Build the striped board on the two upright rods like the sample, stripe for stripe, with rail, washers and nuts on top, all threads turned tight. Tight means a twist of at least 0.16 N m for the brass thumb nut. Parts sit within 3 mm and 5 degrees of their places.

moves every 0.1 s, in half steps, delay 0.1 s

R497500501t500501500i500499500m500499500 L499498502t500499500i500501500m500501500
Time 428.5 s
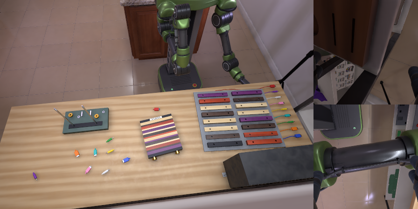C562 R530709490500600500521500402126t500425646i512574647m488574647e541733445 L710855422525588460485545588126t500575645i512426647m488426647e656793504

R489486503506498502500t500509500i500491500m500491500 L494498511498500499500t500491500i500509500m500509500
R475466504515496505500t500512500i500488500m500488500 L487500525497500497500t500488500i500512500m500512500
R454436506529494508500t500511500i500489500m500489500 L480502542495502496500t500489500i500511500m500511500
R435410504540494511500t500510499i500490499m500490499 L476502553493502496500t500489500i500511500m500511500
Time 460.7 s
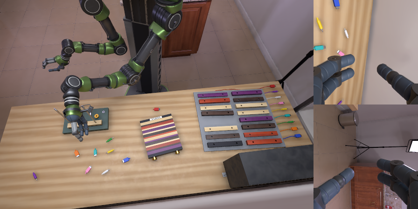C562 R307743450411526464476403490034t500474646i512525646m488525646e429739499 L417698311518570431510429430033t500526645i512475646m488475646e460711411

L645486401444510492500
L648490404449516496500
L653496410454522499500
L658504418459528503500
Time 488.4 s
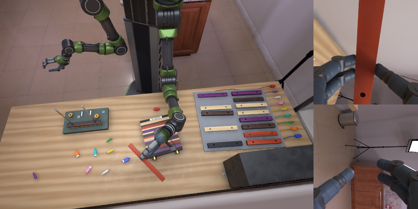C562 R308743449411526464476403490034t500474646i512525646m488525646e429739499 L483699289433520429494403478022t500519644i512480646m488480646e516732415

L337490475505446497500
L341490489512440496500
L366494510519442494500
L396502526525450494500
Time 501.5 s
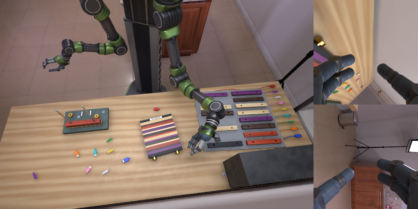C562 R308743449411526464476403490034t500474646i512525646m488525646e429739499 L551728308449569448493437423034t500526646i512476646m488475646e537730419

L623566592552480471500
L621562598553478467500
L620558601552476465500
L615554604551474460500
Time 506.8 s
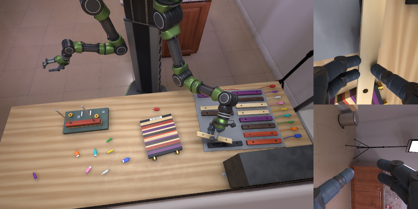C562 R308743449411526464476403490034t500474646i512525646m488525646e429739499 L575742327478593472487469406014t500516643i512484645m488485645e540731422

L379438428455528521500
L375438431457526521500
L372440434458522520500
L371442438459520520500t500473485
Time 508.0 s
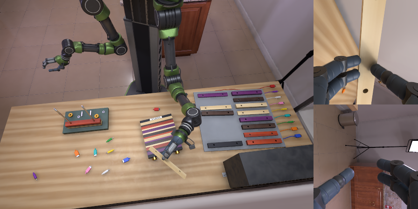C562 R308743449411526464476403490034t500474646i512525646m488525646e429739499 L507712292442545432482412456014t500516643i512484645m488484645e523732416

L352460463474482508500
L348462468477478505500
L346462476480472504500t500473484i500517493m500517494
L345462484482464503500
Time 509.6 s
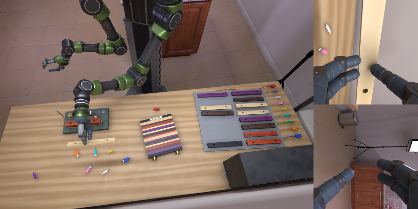C562 R307743450411526464476403490034t500474646i512525646m488525646e429739499 L418697310509565425512424436015t500516643i512484645m488484645e466717414

L422482632564500505500
L426474627559506505500
L433470619555508506500
L445474595543508504500
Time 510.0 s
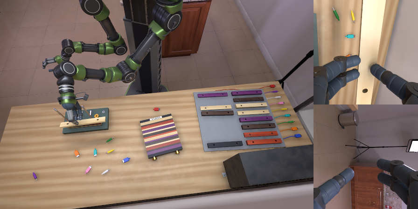C562 R307743450411526464476403490034t500474646i512525646m488525646e429739499 L404695333507589454514454413015t500515643i512484645m488484645e453707414

L455482571530506504500
L473490542
L489494520508502503500
hold
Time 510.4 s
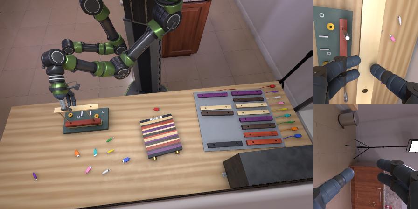C562 R307743450411526464476403490034t500474646i512525646m488525646e429739499 L394692348504596473511473404015t500515643i512484645m488484645e446699414

hold
hold
L502498501
L492500504
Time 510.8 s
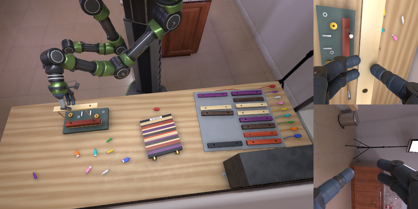C562 R307743449411526464476403490034t500474646i512525646m488525646e429739499 L394692348503597474511474404015t500515643i512484645m488484645e446699414

L471506511
L452512518498500499500
L435514523
L435518523
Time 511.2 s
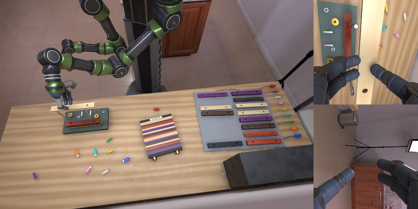C562 R307743449411526464476403490034t500474646i512525646m488525646e429739499 L388693350504596474511474404015t500515643i512484645m488484645e444697415

L452520518498500499500
L473524512t500472482i500517494m500517494
L492526506
L499528502
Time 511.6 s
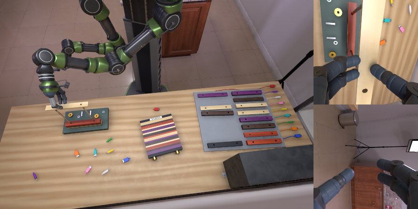C562 R307743450411526464476403490034t500474646i512525646m488525646e429739499 L380697352504596473511473404015t500515643i512483645m488483646e441694418

L504528501
L504526501
L501526503
L501522503
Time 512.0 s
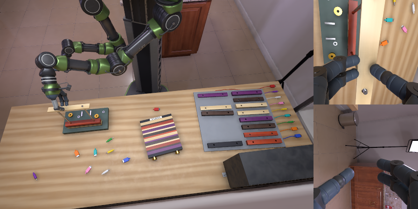C562 R307743449411526464476403490034t500474646i512525646m488525646e429739499 L380702352504596473511473404015t500515642i512483646m488483646e442697419

hold
hold
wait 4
L506498502
hold
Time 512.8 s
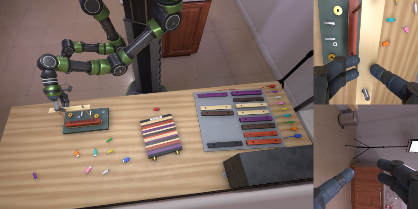C562 R307743449411526464476403490034t500474646i512525646m488525646e429739499 L380705352504596473511473404015t500515642i512483646m488483646e442698419

hold
hold
L504508499506500500500
L505522497512500502500
L504546495512500502500
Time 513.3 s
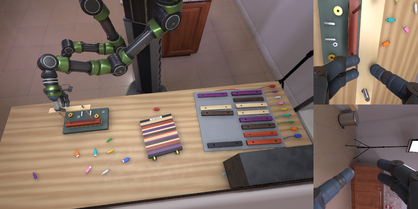C562 R307743450411526464476403490034t500474646i512525646m488525646e429739499 L380705352504596474511473404015t500515642i512483646m488483646e443698419

L503566497
L504582501
L504586501
L504590501
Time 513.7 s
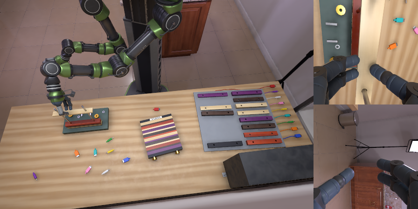C562 R307743449411526464476403490034t500474646i512525646m488525646e429739499 L380716352503598479511479403015t500515642i512482646m488483646e445701419

L504592501t500473483i500519492m500519492
L504592501
L503590503
L503582503
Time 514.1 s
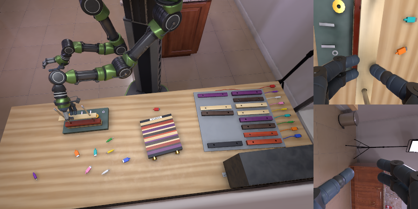C562 R307743450411526464476403490034t500474646i512525646m488525646e429739499 L380734352503598479511479403015t500515642i512482646m488482646e449708421

L503570503
L504554501
L504540501
L504522501
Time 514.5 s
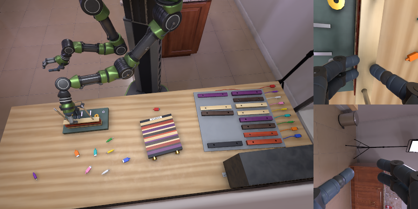C562 R307743450411526464476403490034t500474646i512525646m488525646e429739499 L380745352503598479511479403015t500515642i512482646m488482646e451710422

hold
hold
L504500501t500479488i500515495m500515495
Lt500492497i500505499m500505499
Lt500501500i500499500m500499500
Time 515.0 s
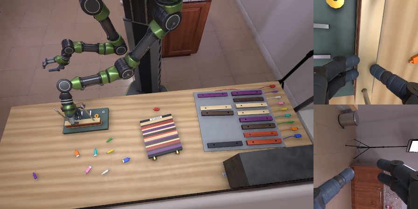C562 R307743450411526464476403490034t500474646i512525646m488525646e429739499 L380748352503598479511479403015t500515642i512482646m488483646e451710422

Lt500502500i500498500m500498500
Lt500503500i500496500m500496500
Lt500504500i500496500m500496500
hold
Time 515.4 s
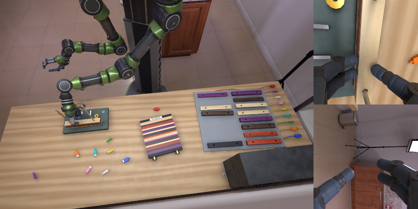C562 R307743450411526464476403490034t500474646i512525646m488525646e429739499 L380748352503598479511479403020t500517642i512480646m488480646e451710422

Lt500503501
L502494501t500502500
L502474501504500501500t500501500
L502446501508500503500i500499500m500499500
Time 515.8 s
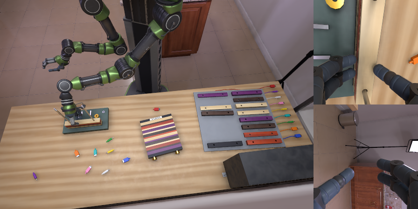C562 R307743449411526464476403490034t500474646i512525646m488525646e429739499 L380747352503598479511479403026t500520643i512477646m488478646e451710422

L502410501512500502500t500502501i500498500m500498500
L502384501514500503500t500504502
L503364499516500501500t500505502
L504356499518500502500t500504502
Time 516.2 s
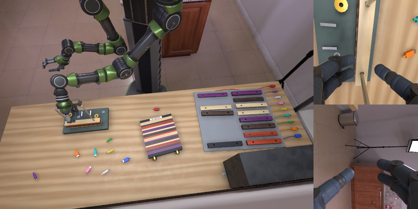C562 R307743449411526464476403490034t500474646i512525646m488525646e429739499 L380732352502599486511486402030t500523644i512476646m488476646e449706419

L504356499518500502500
L504366501518500504500
L504390501514500503500
L504418501510500501500
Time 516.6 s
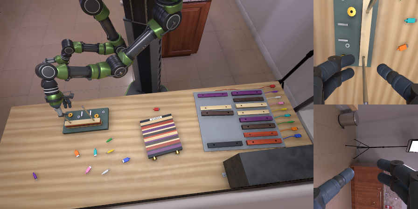C562 R307743449411526464476403490034t500474646i512525646m488525646e429739499 L380709352500600496512496401033t500526645i512475646m488476646e444695413

L504452501506500500500
hold
hold
L502498501
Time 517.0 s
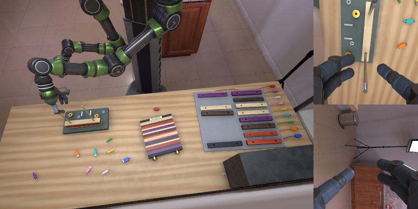C562 R307743450411526464476403490034t500474646i512525646m488525646e429739499 L380701352500600500512500401033t500526645i512475646m488476646e441688410

hold
hold
L517492480487500494500
L535486457473500487500
L563490424457500477500
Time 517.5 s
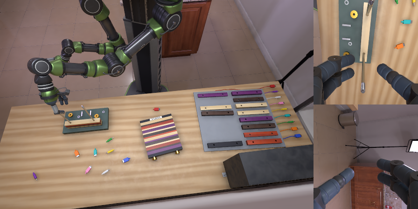C562 R307743450411526464476403490034t500474646i512525646m488525646e429739499 L382700350502600496512496401033t500526645i512475646m488476646e441688410

L584498401446500473500
L600500384438498471500
L610496379436496472500
L618490379437496473500
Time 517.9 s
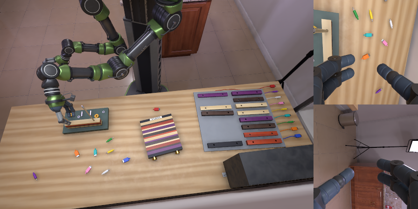C562 R307743450411526464476403490034t500474646i512525646m488525646e429739499 L396699332517592466509464407033t500526645i512475646m488476646e446695410

L623484385439496475500
L627478391440498478500
L630474394441500480500
L637472400443502481500
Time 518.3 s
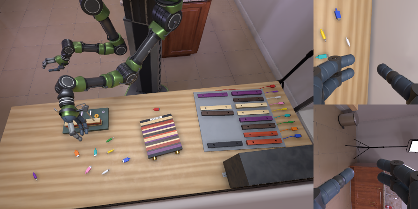C562 R307743449411526464476403490034t500474646i512525646m488525646e429739499 L417696311530571436503433426033t500526645i512475646m488476646e456707409

L640470403444504483500
L646470412448506487500
L650470417453510489500
L656472426456514492500
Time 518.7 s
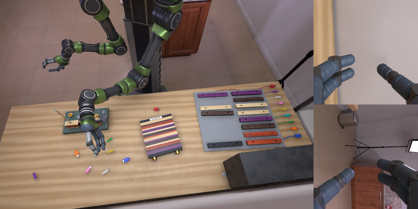C562 R307743449411526464476403490034t500474646i512525646m488525646e429739499 L441690294534544417494413451033t500526645i512475646m488476646e471717409

L660476431460518495500
L665482441465522499500
L670486452470526501500
L672492465477530505500
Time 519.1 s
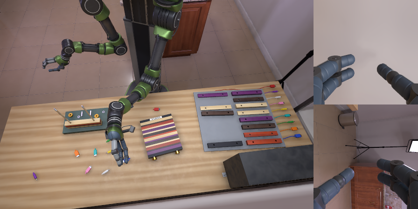C562 R308743449411526464476403490034t500474646i512525646m488525646e429739499 L468686281525523406488404473033t500526645i512475646m488476646e488725409

L675498476483532507500
L676506491491534509500
L678510505498534512500
L673514518504532514500
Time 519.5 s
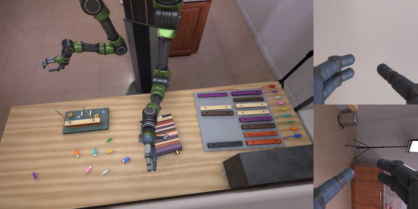C562 R308743449411526463476403490034t500474646i512525646m488525646e429739499 L498686277506515401488402484033t500526645i512475646m488476646e505730412

L668518529507530517500
L664522540513526517500
L663528548517524518500
L662532558521522518500
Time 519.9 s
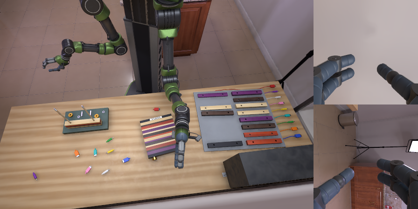C562 R308743449411526464476403490034t500474646i512525646m488525646e429739499 L527690282487520403495402481033t500526645i512475646m488476646e519732416

L660536564524518516500
L656536569527514515500
L653540572529510514500
L650542575532508513500
